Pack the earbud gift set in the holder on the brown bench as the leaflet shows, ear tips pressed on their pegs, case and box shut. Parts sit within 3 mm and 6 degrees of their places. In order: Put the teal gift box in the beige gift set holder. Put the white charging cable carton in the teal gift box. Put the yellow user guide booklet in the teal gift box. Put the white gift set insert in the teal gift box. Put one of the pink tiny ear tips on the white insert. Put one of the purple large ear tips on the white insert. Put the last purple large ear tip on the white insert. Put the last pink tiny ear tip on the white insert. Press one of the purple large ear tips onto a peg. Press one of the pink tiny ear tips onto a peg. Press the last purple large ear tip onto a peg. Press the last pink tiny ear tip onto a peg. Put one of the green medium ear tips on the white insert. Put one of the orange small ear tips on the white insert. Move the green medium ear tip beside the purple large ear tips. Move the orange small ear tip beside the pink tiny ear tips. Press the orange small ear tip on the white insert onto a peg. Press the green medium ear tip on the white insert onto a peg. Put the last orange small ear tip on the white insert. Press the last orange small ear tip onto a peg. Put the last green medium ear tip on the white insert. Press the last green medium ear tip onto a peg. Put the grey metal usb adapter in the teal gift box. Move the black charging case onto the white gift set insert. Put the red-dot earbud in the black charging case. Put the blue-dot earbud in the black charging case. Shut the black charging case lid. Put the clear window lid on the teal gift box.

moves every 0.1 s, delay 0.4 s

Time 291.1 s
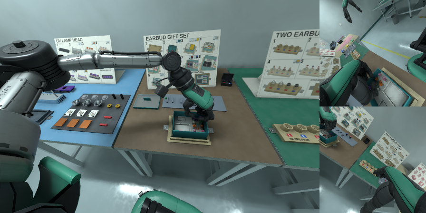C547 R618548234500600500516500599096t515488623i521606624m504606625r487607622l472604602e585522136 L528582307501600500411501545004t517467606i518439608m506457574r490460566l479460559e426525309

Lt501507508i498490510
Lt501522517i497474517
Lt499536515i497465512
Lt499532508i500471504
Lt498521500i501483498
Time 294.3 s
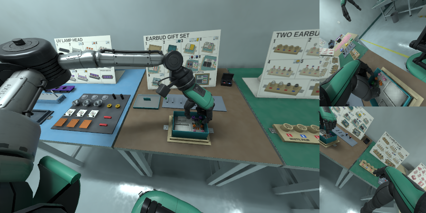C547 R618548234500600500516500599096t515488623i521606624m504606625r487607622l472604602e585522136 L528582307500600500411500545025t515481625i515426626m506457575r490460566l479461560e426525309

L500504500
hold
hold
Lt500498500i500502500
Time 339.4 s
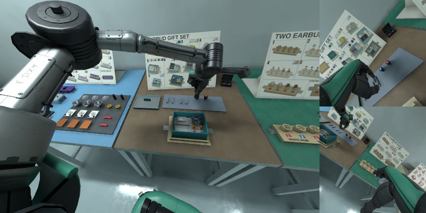C547 R618549235500600500517500599096t515488623i521606624m504606625r487607622l472604602e586522136 L536582344486599504468499405013t515473625i515434625m507456569r490459561l479460555e452513310

L491499488499520501500
L491499488499519501500e478500498
L491500488498519501500e479501498
L490500489498519501500e479502497
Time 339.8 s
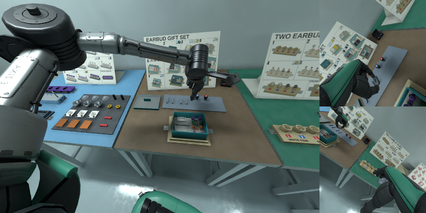C547 R618549235500600500516500599096t515488623i521606624m504606625r487607622l472604602e586522136 L532582339487599506444497417013t515473625i515434625m507456569r490459561l479460555e442514310

L491499489499519500500e480503497
L491499488499519500500e481503497
L490500488499519501500e483504497
L491499489499519501500e484504497
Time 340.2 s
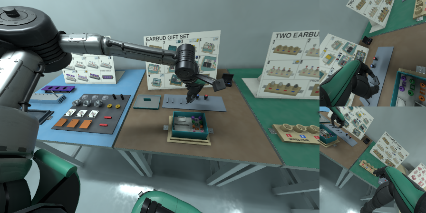C547 R618548234500600500516500599096t515488623i521606624m504606625r487607622l472604602e585522136 L529582334487599508423495436013t515473625i515434625m507456569r490459561l479460555e433514309

L491499488499519501500e485504497
L491500488499519501500e486504497
L490499489500519501500
L491499488500520501500
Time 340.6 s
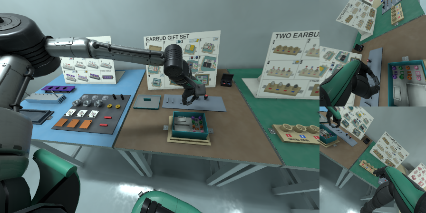C547 R618548235500600500517500599096t515488623i521606624m504606625r487607622l472604602e586522136 L525582330488599511409493459013t515473625i515434625m507456569r490459561l479460555e426515307

L490500488499519501500
L491501489499519501500
L492502490500517501500
L493504491500514501500
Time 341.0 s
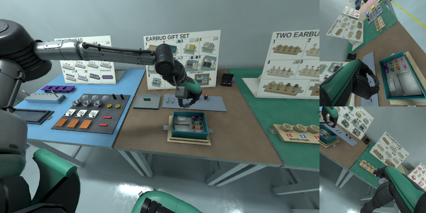C547 R618548234500600500517500599096t515488623i521606624m504606625r487607622l472604602e586522136 L521581325490599513401492485013t515473625i515434625m507456569r490459561l479460555e420517306

L495509494500509501500
L498513497e501503501
L500510500e502500501
L500503500
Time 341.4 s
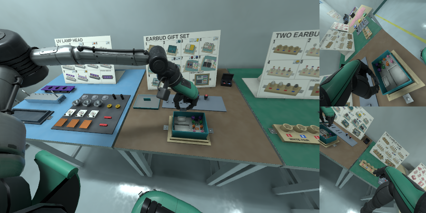C547 R618548234500600500517500599096t515488623i521606624m504606625r487607622l472604602e586522136 L518582321492598515401490507013t515473625i515434625m507456569r490459561l479460555e417520305

hold
hold
hold
hold
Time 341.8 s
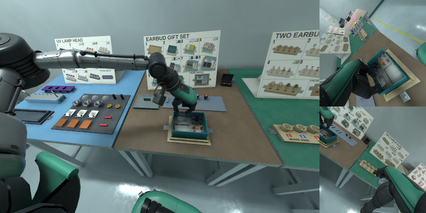C547 R618548234500600500517500599096t515488623i521606624m504606625r487607622l472604602e585522136 L517586320492598516401490512013t515473625i515434625m507456569r490459561l479460555e417521305

hold
L503503500499501501500
L505507499499501502500
L504511499
L501513500500500501500
L499513500
L499512500
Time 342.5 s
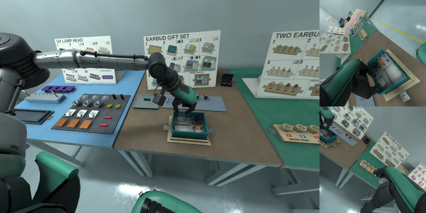C547 R618548234500600500517500599096t515488623i521606624m504606625r487607622l472604602e586522136 L518586320491598515401489513013t515473625i515434625m507456569r490459561l479460555e417521306

L499510500
L500507500
L500503500
hold
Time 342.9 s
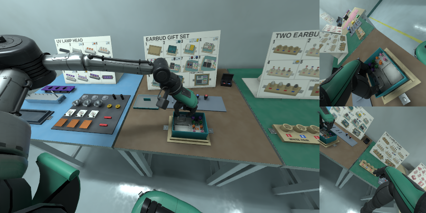C547 R618548234500600500516500599096t515488623i521606624m504606625r487607622l472604602e585522136 L519591320489598515402488513013t515473625i515434625m507456569r490459561l479460555e419523307

hold
Lt500497499i501502499
Lt500499500i500501500
Lt500501500i500499500
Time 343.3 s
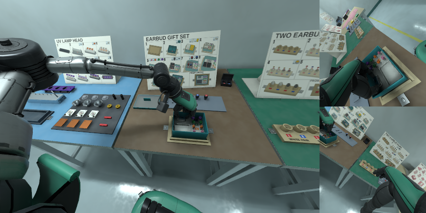C547 R618548234500600500517500599096t515488623i521606624m504606625r487607622l472604602e585522136 L518594320490598515402488513013t515473625i515434625m507456569r490459561l479460555e420524307

L501500500t500502500i500499500
Lt500502500i500498500
Lt500502500m500500502r500500502l500500502
Ll500501502
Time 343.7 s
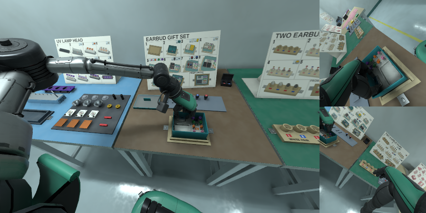C547 R618548234500600500517500599096t515488623i521606624m504606625r487607622l472604602e585522136 L518594320490598515402488513014t515474625i515433626m507456569r490459561l479460555e420524307

Lm500500502r500500502l500501503
L500499499m500500502r500500502
L500498499m500500502l500500502
L501497499m500500502r500500502
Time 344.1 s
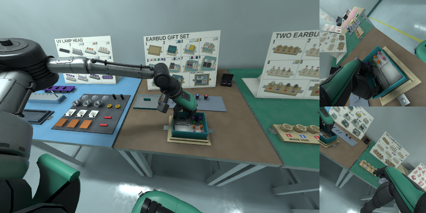C547 R618548234500600500517500599096t515488623i521606624m504606625r487607622l472604602e586522136 L519594320490598515402488513017t515476625i515431626m507457571r490459563l479460557e420524307

Lm500500502
Lr500501501
L500499500
hold
hold
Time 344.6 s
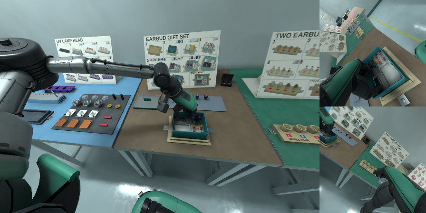C547 R618548234500600500517500599096t515488623i521606624m504606625r487607622l472604602e586522136 L519594320490598515402488513017t515476625i515431626m507457573r490459565l478461559e420524307

L500500500
L500497500
L501491500
L501485500499500499500
L500483500496499497500e495495497
L499483501493499495500
L499485502491499494500
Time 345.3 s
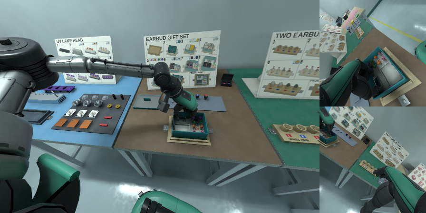C547 R618548234500600500516500599096t515488623i521606624m504606625r487607622l472604602e586522136 L519593320490598515402488513017t515476625i515431626m507457574r490460566l478461559e420523307

L499488502491500494500
L499491502494500495500
L499495501496500497500
L500497500
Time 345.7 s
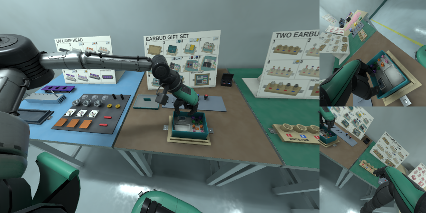C547 R618548234500600500516500599096t515488623i521606624m504606625r487607622l472604602e585522136 L519586319494599508401493513017t515476625i515431626m507457574r490460566l478461559e417523306

hold
hold
hold
hold
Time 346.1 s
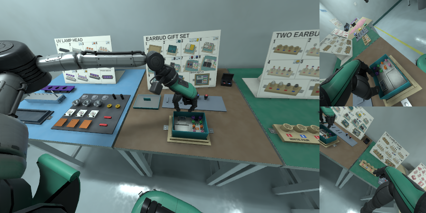C547 R618548234500600500517500599096t515488623i521606624m504606625r487607622l472604602e586522136 L519583320500600500401500513017t515476625i515431626m507457574r490460566l478461559e415525305

hold
hold
L500497500
L500494500
L500492500
L500492500
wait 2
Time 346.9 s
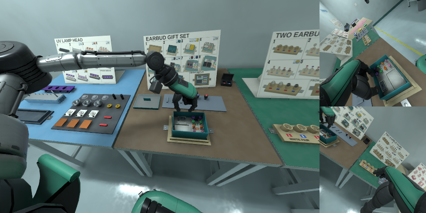C547 R618548234500600500517500599096t515488623i521606624m504606625r487607622l472604602e585522136 L519583319500600500401500513017t515476625i515431626m507457574r490460566l478461559e415524305

hold
B500500499
B501497491
B504492476
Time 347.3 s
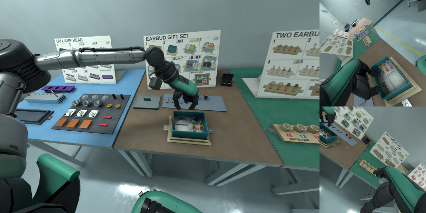C547 R618548234500600500516500599096t515488623i521606624m504606625r487607622l472604602e585522136 L519580319500600500401500513017t515476625i515431626m507457574r490460566l478461559e415524305

B506487459
L503500499500500501500 B508482445
B509478435
L501499499 B510476429
B510477428
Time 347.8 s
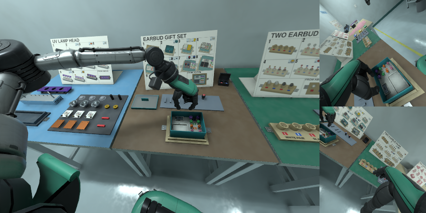C547 R618548234500600500516500599096t515488623i521606624m504606625r487607622l472604602e587522136 L520580320501600500401501513017t515476625i515431626m507457574r490460566l478461559e416524305

B509478432
B508481441
B507485455
B505491471
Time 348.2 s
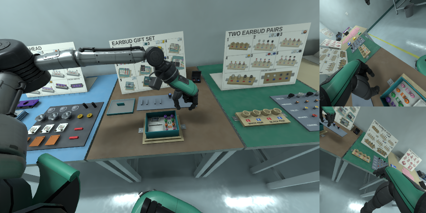C547 R618548234500600500517500599096t515488623i521606624m504606625r487607622l472604602e585522134 L519580319500600500401500513017t515476625i515431626m507457574r490460566l478461559e419524307

hold
hold
hold
hold
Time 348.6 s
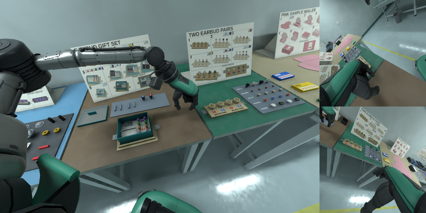C547 R618548234500600500517500599096t515488623i521606624m504606625r487607622l472604602e585522136 L519580319499600500401499513017t515476625i515431626m507457574r490460566l478461559e415524305

hold
hold
hold
hold
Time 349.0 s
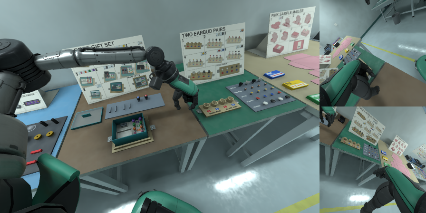C547 R618548234500600500516500599096t515488623i521606624m504606625r487607622l472604602e586522136 L519580319500600500401500513017t515476625i515431626m507457574r490460566l478461559e416524305

hold
Lt500505501i500493501m499500507
Lt500517502i500480502m498496525
Lt500529500i506471500m497465546
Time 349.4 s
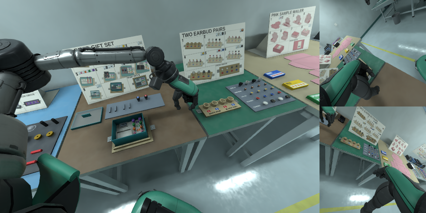C547 R618548234500600500516500599096t515488623i521606624m504606625r487607622l472604602e585522136 L519580319500600500401500513017t515476625i515431626m507457574r490460566l478461559e415524305

Lt500529497i506475497m501441541
Lt500520497i504485497m502445522
Li504493498m501472503
Lm500489499
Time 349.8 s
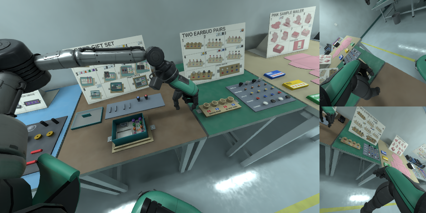C547 R618548234500600500516500599096t515488623i521606624m504606625r487607622l472604602e585522136 L519580319500600500401500513037t515487626i516415628m505456593r490460566l478461559e415524305

Lt500501500
hold
hold
hold
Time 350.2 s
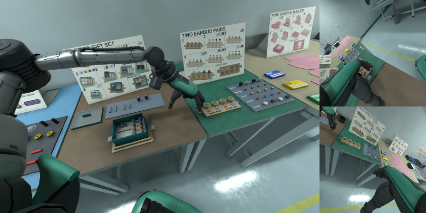C547 R618548234500600500516500599096t515488623i521606624m504606625r487607622l472604602e585522136 L519580319500600500401500513096t515512623i523395624m506397625r490460566l478461559e415524305

L499500504500498500500t500496501i500508501m500505500
L498500509500495499500t500490501i500514501m500511500
L496500517500491499500t500489501i500514500m500513500
L494500523500488498500t500487500i500512500m500513500
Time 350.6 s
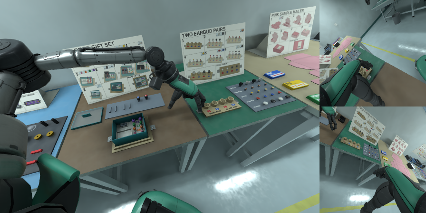C547 R618548234500600500516500599096t515488623i521606624m504606625r487607622l472604602e586522136 L519580319500600500401500513096t515512623i524394624m506393625r490460566l478461559e415524305

L492499529500484498500t500488500i500513500m500512500
L492500533500482498500t500488500i500513500m500512500
L492499535501481497500t500487500i500506500m500512500
L491500536501480497500t500489500i500505500m500510500e496496497
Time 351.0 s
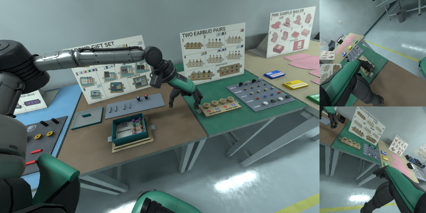C547 R618548234500600500516500599096t515488623i521606624m504606625r487607622l472604602e585522136 L518580324501600500400501505079t515501624i524410625m506406625r490460566l478461559e414524305

L491500536501480497500t500497500m500505500
L492500536501480498500t500498500m500503500
L492500536501481498500
L492500536502481498500t500496500i500502500m500502500r500499498l501500498
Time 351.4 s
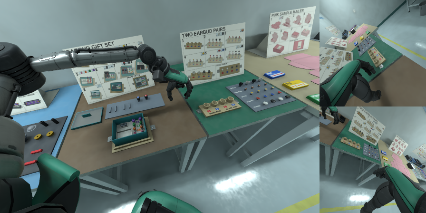C547 R618548234500600500517500599096t515488623i521606624m504606625r487607622l472604602e585522136 L515580340505600501403505476046t515484624i524423625m506423625r490460566l478461559e412524303

L491500536502480498500t500499500i499500500m501500500r499500500l501500501
L491499535502480498500t500496500i500502500m500502500r500500499l501500500e506493502
L492499535502480498500t499500500i500499500m500499500r500500501l500500501
L492500535503481498500t500501500r500500501
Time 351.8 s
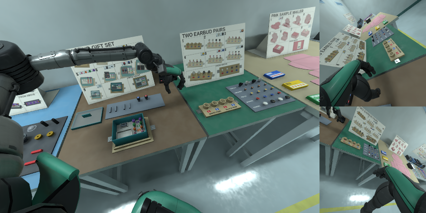C547 R618548234500600500516500599096t515488623i521606624m504606625r487607622l472604602e585522136 L511580355508600504414509450041t515482624i524426625m506426625r490460565l479461559e412523303

L492501536503480499500t500501500i500499500
L492500536503480499500
L492500536503480499500
L492500535503481499500
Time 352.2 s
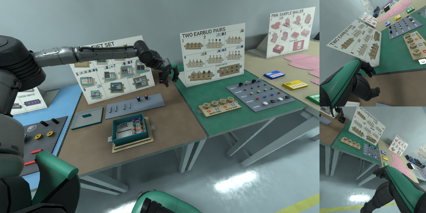C547 R618548234500600500517500599096t515488623i521606624m504606625r487607622l472604602e585522136 L508580370509599509431513428039t515480624i524426625m506426625r490460566l479461559e415522305

L493501535503480499500
L493500536503480499500e523500508
L493500536503480500500e527499508
L492500536503480500500e529501508
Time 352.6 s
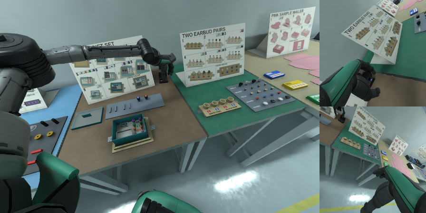C547 R618548234500600500517500599096t515488623i521606624m504606625r487607622l472604602e586522136 L505580383508599514451516414040t515481624i524426625m506425625r490460566l479461559e420522307

L493501535503480500500
L493501534503481500500
L494501530503484500500
L495501525502486501500
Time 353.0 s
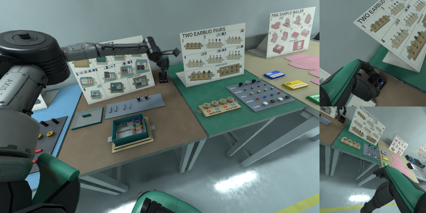C547 R618548234500600500517500599096t515488623i521606624m504606625r487607622l472604602e586522136 L502580398505598519477520405040t515481624i524426625m506425625r490460566l479461559e429522310

L497504516502490501500
L499507508
L499507503501498500500
hold
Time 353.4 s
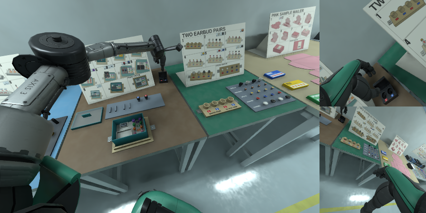C547 R618548234500600500517500599096t515488623i521606624m504606625r487607622l472604602e585522136 L499580411501597523501523403040t515481624i524426625m506425625r490460566l479461559e441525312

hold
hold
hold
hold
